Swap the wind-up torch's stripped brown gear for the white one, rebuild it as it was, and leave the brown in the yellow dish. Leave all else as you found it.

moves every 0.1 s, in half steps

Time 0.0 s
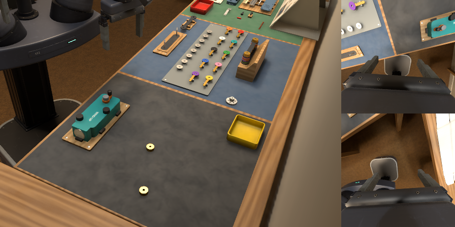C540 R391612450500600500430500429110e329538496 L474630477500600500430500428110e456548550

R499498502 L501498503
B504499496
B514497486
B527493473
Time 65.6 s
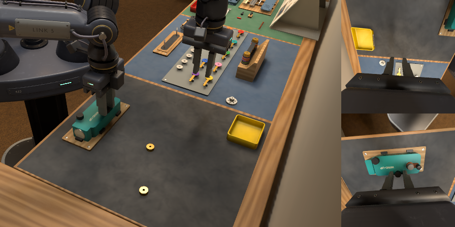C540 R469649423500600500540500592026e393581407 L529630442500600500409500541023e490544505

R496498501499524499500
R496498501499570499500
R496498501500602500500e501484510
R499500501501614499500
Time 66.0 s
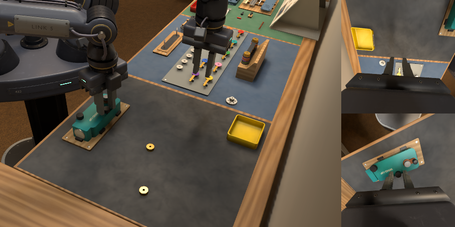C540 R468649423500600499567501574026e393579409 L529630442500600500409500541023e490544505

R499500501501616499500
R497498500500616500500
R497498500500616500500e504480516
R499498501500616500500
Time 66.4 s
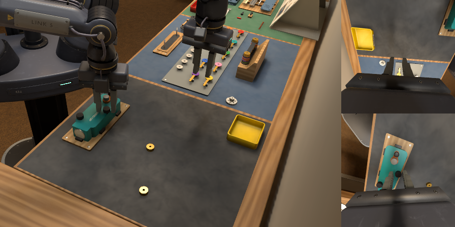C540 R469650423500600500599500489026e393574412 L529630442500600500409500541023e490544505

R496498501500616500500
R499498501500616500500
R499498501500616500500e504480518
R499498501500614500500
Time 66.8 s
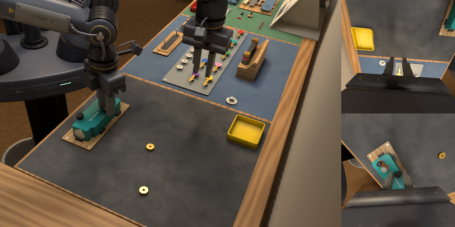C540 R469650424499600500557500418026e394569417 L529630442500600500409500541023e490544505

R496498501500616500500
R496498501500616500500
R497498500501614499500
R497498500501616499500e505484520
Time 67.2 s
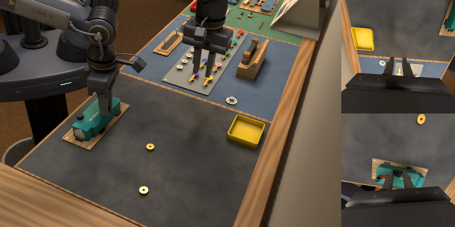C540 R468650423500600500476500403026e395564422 L529630442500600500409500541023e490544505

R499498501500614500500
R499498501500614500500
R499498501500614500500
R496498501500614500500
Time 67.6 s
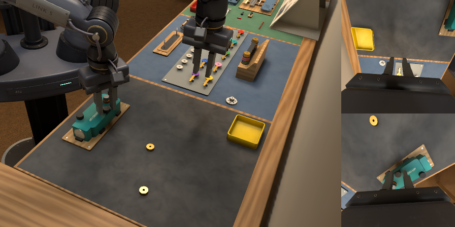C540 R469650424500600501412500453026e397560428 L529630442500600500409500541023e490544505

R497498500500614500500e508486526
R497500500500618500500
R499500501500614500500
R497498503499616499500
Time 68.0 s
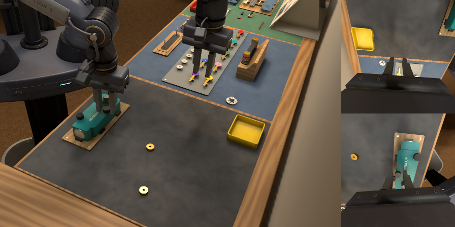C540 R469650423500600501406500535026e399556434 L529630442500600500409500541023e490544505

R499498501499614499500
R497498500500616500500e512490527
R497498500500590500500
R497498500500546500500
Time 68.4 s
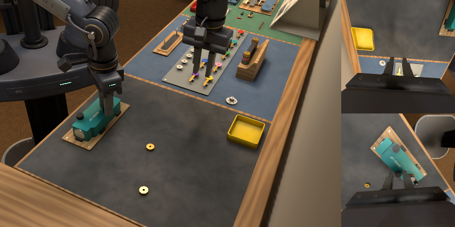C540 R469649423500600500457500590026e401554440 L529630442500600500409500541023e490543505

hold
hold
R497500500500500500484
hold
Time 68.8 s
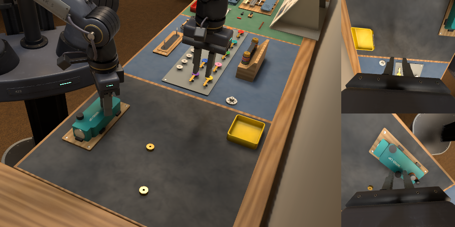C540 R469650423500600500463500593026e401554441 L529630442500600500409500541023e490543505

hold
hold
hold
hold
R499498501499492499493
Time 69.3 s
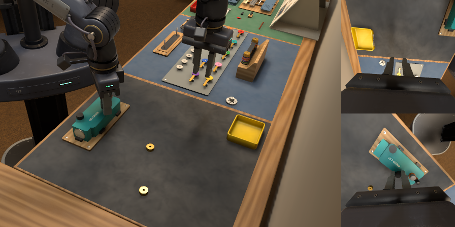C540 R469650423500600500463500593016e402554441 L529630442500600500409500541023e490543505

R499498501499452499500
R499498501500410500500
R499498501500390500500
R497498503500386500500
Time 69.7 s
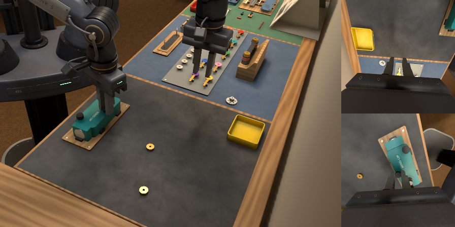C540 R469650423500600500420500560016e400555437 L529630442500600500409500541023e490543505

R497498503500386500500e486518463
R497498503500386500500
R497498503500384500500
R497498503501386501500
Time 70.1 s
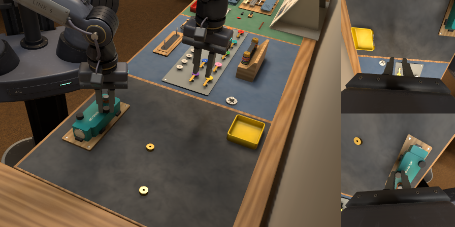C540 R469650423500600500402500480016e397558430 L529630442500600500409500541023e490544505

R497498503501386501500
R499498501500384500500
R497498503500386500500e492524466
R496498501501384501500
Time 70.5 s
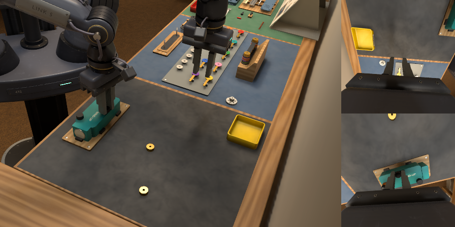C540 R469650423500600500449500414016e395562424 L529630442500600500409500541023e490544505

R496498501501384501500
R497498500500386500500
R499498501500386500500
R497498500500384500500
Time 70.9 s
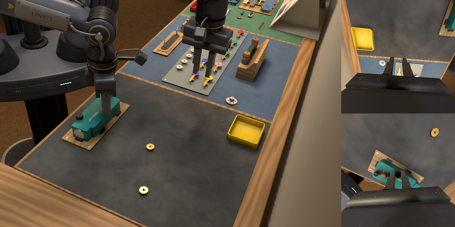C540 R468650423499600500531500405016e394567418 L529630442500600500409500541023e490544505

R499498501500386500500e495528474
R497498500500384500500
R497498500500386500500
R499498501500386500500
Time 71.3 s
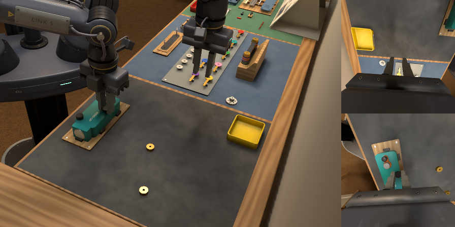C540 R469650423499600500591501460016e393572414 L529630442500600500409500541023e490544505

R499498501500384500500e497528480
R499498501500386500500
R497498500500386500500
R496498501499386499500
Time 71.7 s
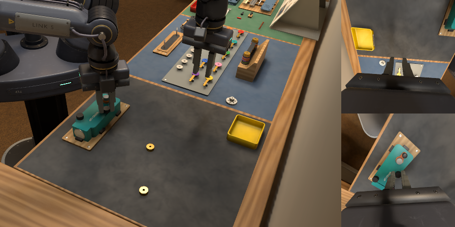C540 R469649423499600500591501542016e393577410 L529630442500600500409500541023e490544505

R497498500500384500500e496528482
R499498501500394500500
R499500501500434500500
R499500501500474500500
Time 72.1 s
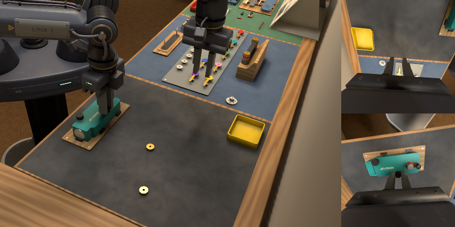C540 R468649423500600500542501591016e393581407 L529630442500600500409500541023e490543505

hold
hold
R499498501500500497510
hold
